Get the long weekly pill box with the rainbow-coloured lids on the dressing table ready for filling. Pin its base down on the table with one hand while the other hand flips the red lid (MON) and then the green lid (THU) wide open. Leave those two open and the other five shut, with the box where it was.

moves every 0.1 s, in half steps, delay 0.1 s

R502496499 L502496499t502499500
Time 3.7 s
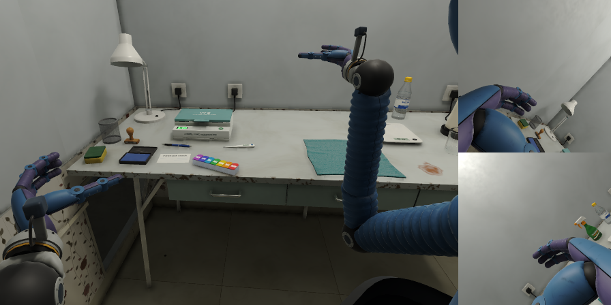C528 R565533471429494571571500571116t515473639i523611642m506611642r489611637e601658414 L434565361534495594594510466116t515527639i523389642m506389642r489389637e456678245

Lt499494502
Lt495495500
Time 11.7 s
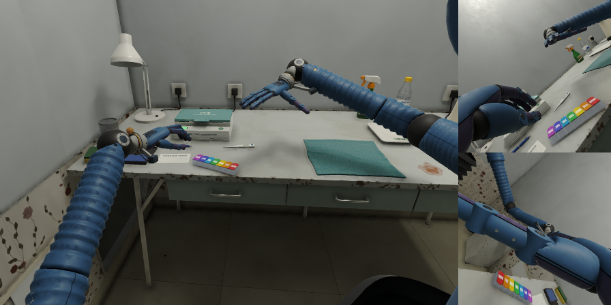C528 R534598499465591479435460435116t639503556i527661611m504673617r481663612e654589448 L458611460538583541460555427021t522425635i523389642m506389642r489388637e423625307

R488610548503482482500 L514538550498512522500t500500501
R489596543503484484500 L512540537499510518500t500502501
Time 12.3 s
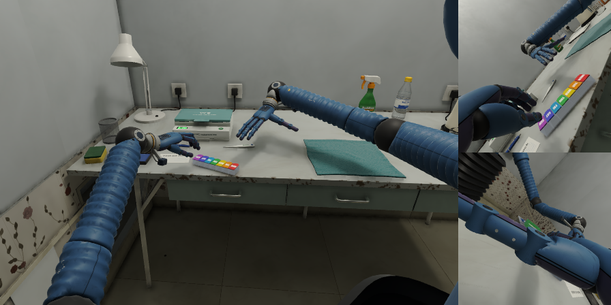C528 R532626511482595476442470424116t639503556i527661611m504673617r481663612e631593451 L460623472527589536444545431023t522427636i523389642m506389642r489388637e429621321

R501500498502500499500 L501498498502500501500t500497499
hold
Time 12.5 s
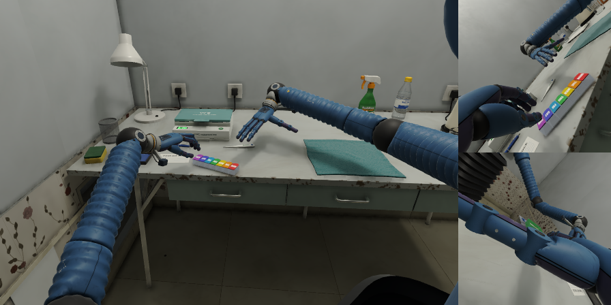C528 R532627512482595476442470424116t639503556i527661611m504673617r481663612e630593451 L460624472527589536444545431023t522427636i523389642m506389642r489388637e429621321

Lt500499500
Lt500502501
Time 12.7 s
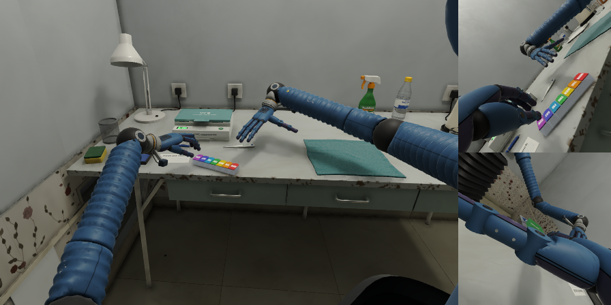C528 R532627511482596477442471424116t639503556i527661611m504673617r481663612e630593451 L460624472527589537443546431021t522425635i523389642m506389642r489388637e430621321

hold
R499494498
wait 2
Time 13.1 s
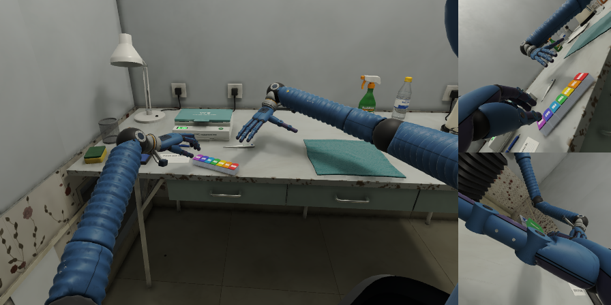C528 R532627512482596477442471424116t639503556i527661611m504673617r481663612e630593451 L460624472527589537443546431023t521427636i523389642m506389642r489388637e430621321

hold
L506512502e506502508
L517530507
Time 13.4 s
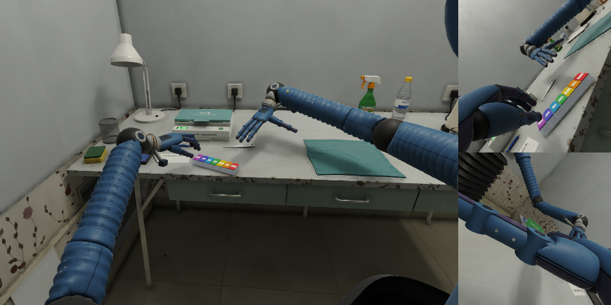C528 R532627512482596477442471424116t639503556i527661611m504673617r481663612e630593451 L460624472527589537443546431023t521427636i523389642m506389642r489388637e430621321

L525548520
L533550531
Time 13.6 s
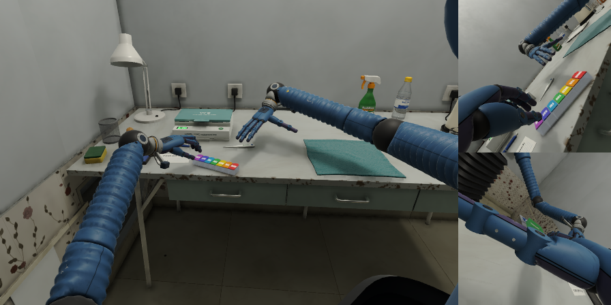C528 R532627512482596477442471424116t639503556i527661611m504673617r481663612e630593451 L461626473527589537443546431023t521427636i523389642m506389642r489388637e430622321

L526536526
L514516515499500502500
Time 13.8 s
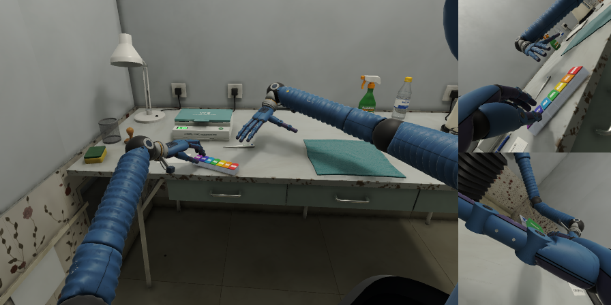C528 R532627512482596477442471424116t639503556i527661611m504673617r481663612e630593451 L465633476527589537443546431023t521427636i523389642m506389642r489388637e434624324

L503510503
R499494496 L501514498
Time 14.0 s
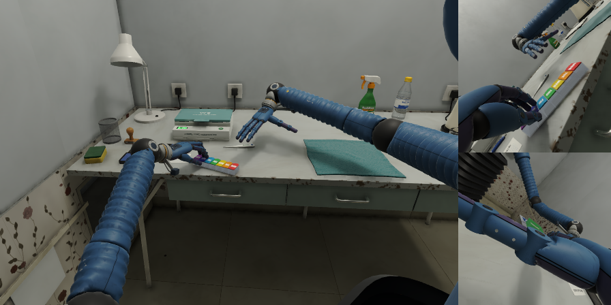C528 R532627512482596477442471424116t639503556i527661611m504673617r481663612e630593451 L467636478527589536443545431023t521427636i523389642m506389642r489388637e436624325

L499524498
L501532498i500502501m500502501
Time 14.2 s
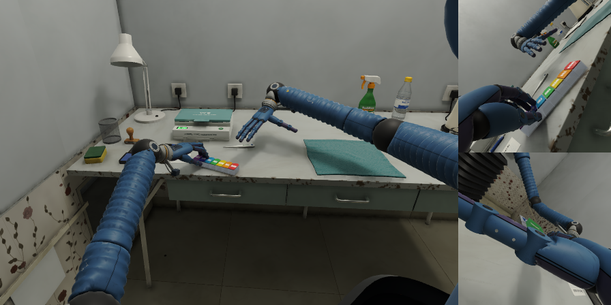C528 R532627511482596477442471424116t639503556i527661611m504673617r481663612e630593451 L467637478527589537443545431024t521427636i523388642m506387641r489388637e436625325

L502530499i500505502m500506503
Li500510503m499510504
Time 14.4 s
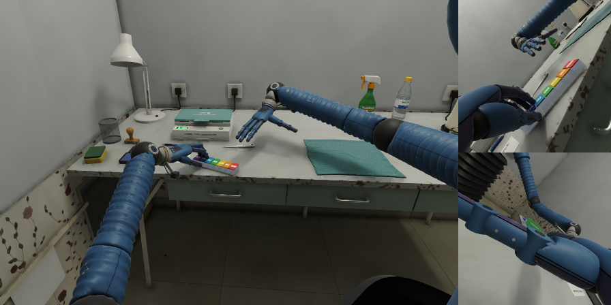C528 R532626511482596477442471424116t639503556i527661611m504673617r481663612e629593451 L467638478528588538444547432028t521427636i523385641m506384640r489388637e437627325

Li499515504m499510504
Li500515504m499512503
